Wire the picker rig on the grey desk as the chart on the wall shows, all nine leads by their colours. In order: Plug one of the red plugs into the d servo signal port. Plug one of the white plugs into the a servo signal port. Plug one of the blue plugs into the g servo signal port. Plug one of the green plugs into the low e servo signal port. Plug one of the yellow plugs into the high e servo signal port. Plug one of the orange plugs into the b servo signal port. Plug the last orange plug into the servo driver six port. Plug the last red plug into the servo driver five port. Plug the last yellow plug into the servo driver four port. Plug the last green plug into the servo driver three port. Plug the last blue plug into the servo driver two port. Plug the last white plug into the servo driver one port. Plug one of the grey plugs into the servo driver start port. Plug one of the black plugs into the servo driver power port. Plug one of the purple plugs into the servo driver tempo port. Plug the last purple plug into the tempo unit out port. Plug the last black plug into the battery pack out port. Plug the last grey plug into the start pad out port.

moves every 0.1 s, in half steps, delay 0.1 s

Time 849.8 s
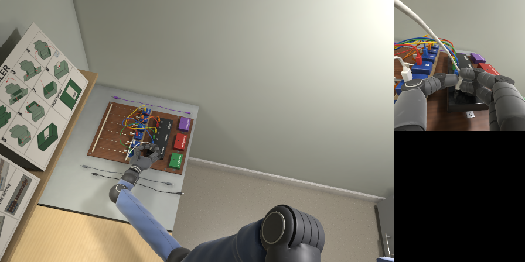C556 R483872467535525590594486467000t500487659i515509660m485511661e526830309

hold
R504500498500494500500
R504500498500490500500
R506502497501488501500
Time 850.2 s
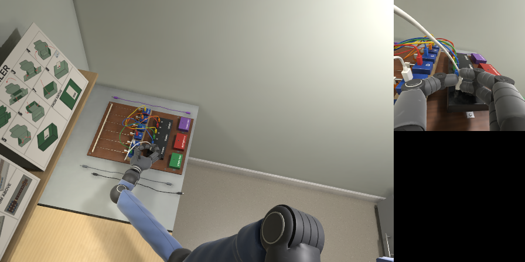C556 R483872467532525591595486471000t500487659i515509660m485511661e529831307

R503502497501488501500
R504504496500490500500
R503504494501494499500
R503504494501496501500
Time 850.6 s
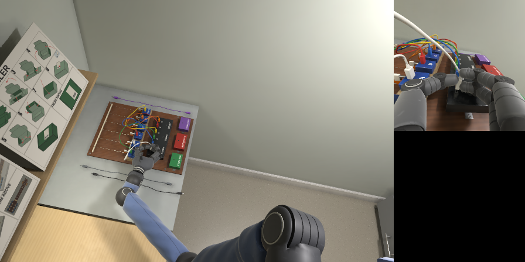C556 R483872466525525593597487477000t500487659i515509660m485511661e534834305

R503506494
R502506491
hold
R502506491
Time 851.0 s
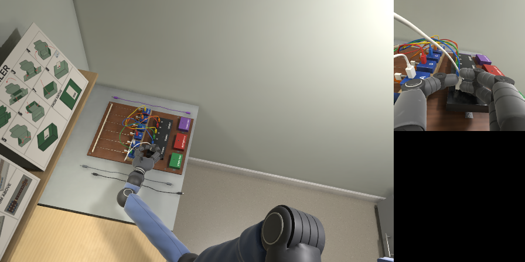C556 R483872466524525594597488478000t500487659i515509660m485511661e535834305

R502506491
hold
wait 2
R501504493
R501504493500500497500t500513492i500492495m500488494
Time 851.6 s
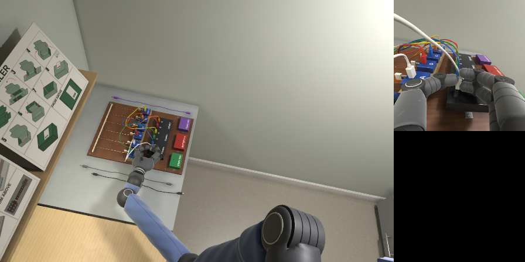C556 R483872466524525594597488478000t500487659i515509660m485511661e535834304

R501502493498500496500t500512493i500493496m500489495
R501502493498500496500t500511494m500490495
R502502491t500510494i500494496
R502502491
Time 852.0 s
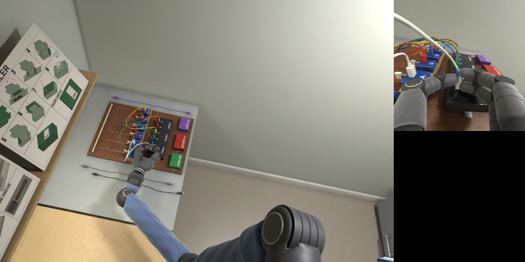C556 R483872466525525594597486478000t500487660i515509660m485511661e535834305

R501504490i500494497m500491495
hold
Rt500509494
Ri500494497
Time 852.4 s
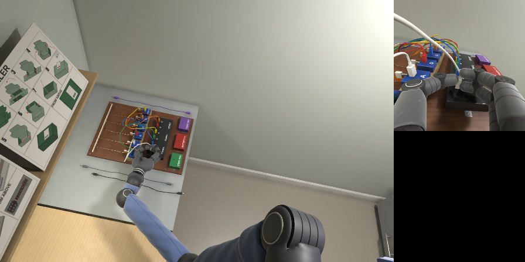C556 R483872466525524594597486478001t500487660i515509660m485511661e535834304

hold
hold
Rt500509495
hold
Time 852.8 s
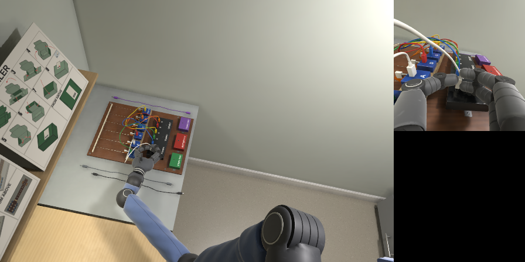C556 R483872465525524594597486478001t500487660i515509660m485511661e535834304

hold
hold
hold
R501504493
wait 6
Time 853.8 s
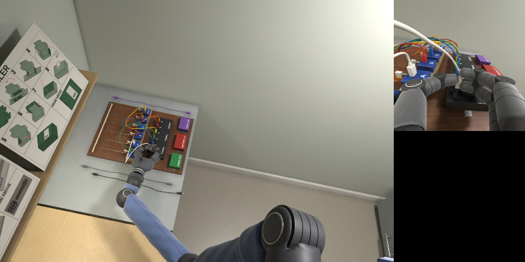C556 R483872465525524594597486478001t500487660i515509660m485511661e535834304

hold
hold
hold
hold
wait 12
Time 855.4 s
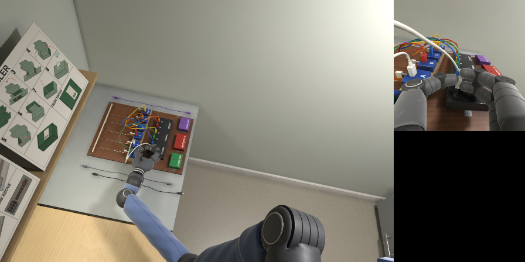C556 R483872465525524594597486478001t500487660i515510660m485511661e535834304

hold
hold
R503502494t500510494i500493497
R501500496t500512493i500492496m500489494
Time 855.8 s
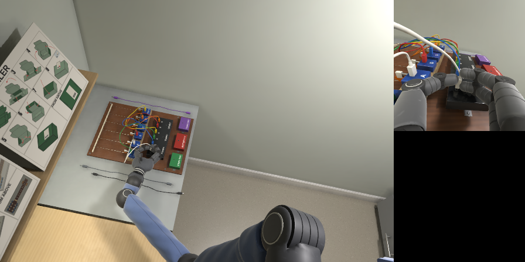C556 R483872465525524594597486478001t500487660i515509660m485511662e535834304

R503498497t500512492
R503496500
hold
R503496500
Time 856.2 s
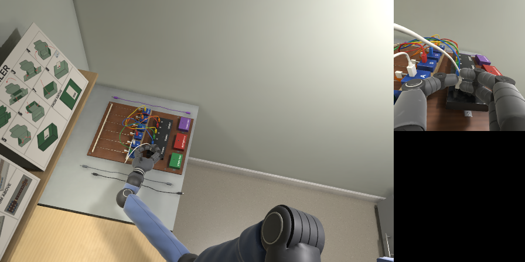C556 R483872466525525594597486478001t500487660i515509660m485511661e535834304

Rt500511493m500490494
R503498500t500510494i500493497m500491495
Rt500509494i500494497
Rt500510494
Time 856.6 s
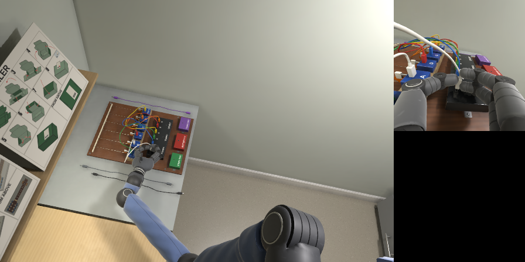C556 R483872466525525594597486478001t500487660i515510660m485511661e535834304

R503500500i500492496m500490495
Rt500512493i500492495m500489494
R501502499t500512492i500491495
hold
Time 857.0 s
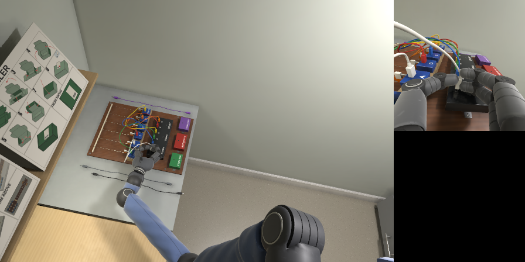C556 R483872466525525594597486478001t500487660i515510660m485511661e535834305

hold
hold
hold
hold
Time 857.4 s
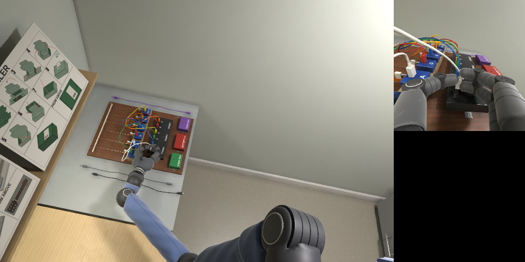C556 R483872466525525594597486478000t500487659i515509660m485511661e534834305

hold
hold
hold
hold
